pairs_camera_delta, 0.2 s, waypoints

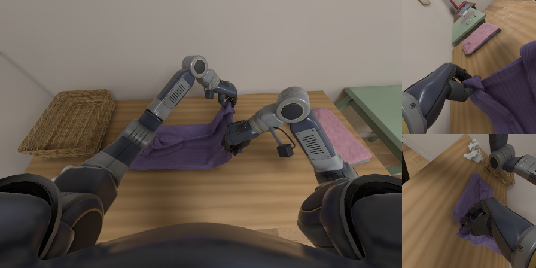R 123 56 495, 11 52 85, -99 4 11, 0, tips 17 46 121, 21 61 126, 4 59 125, -13 54 122, -27 55 109. L 117 -125 607, 12 52 85, -98 20 2, 1, tips 19 -44 122, 24 -61 126, 4 -59 125, -12 -53 122, -27 -55 109. Base. Head 0 58. Camera 1443, 0 -53 -85

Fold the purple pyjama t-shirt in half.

R: position x=-18 y=-8 z=-13 rotation rx=+0.4 ry=+0.7 rz=-0.5 thumb thumb_x=+3 thumb_y=+25 thumb_z=-14 index index_x=-1 index_y=-20 index_z=-8 middle middle_x=+1 middle_y=-9 middle_z=-4 ring ring_x=+0 ring_y=+0 ring_z=+0 little little_x=+0 little_y=+0 little_z=+0 | L: position x=-18 y=-9 z=-13 rotation rx=+0.0 ry=+0.5 rz=-0.4 grip=-1 thumb thumb_x=+1 thumb_y=-28 thumb_z=-15 index index_x=-4 index_y=+22 index_z=-9 middle middle_x=+0 middle_y=+11 middle_z=-5 ring ring_x=+0 ring_y=+0 ring_z=+0 little little_x=+0 little_y=+0 little_z=+0 | base forward=+0 left=+0 turn_left=+0.0
